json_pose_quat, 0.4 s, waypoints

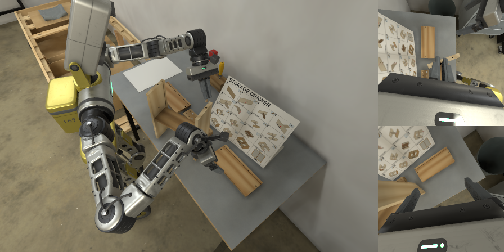R 431 -379 314, 47 0 -88, 1 -100 0, 110. L 471 -167 415, 8 -55 -83, -99 -16 0, 6. Base. Camera 239 -709 1001, 17 57 -80, 96 -28 0
{"right": {"position": [0.431, -0.379, 0.314], "rotation": [0.001, 0.970, 0.004, 0.244], "gripper": 0.110}, "left": {"position": [0.471, -0.167, 0.415], "rotation": [0.191, 0.728, -0.621, 0.221], "gripper": 0.006}, "base": [0.000, 0.000, 0.000]}

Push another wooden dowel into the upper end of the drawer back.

{"right": {"position": [0.431, -0.378, 0.314]}, "left": {"position": [0.468, -0.174, 0.394], "rotation": [0.189, 0.733, -0.613, 0.226], "gripper": 0.000}}
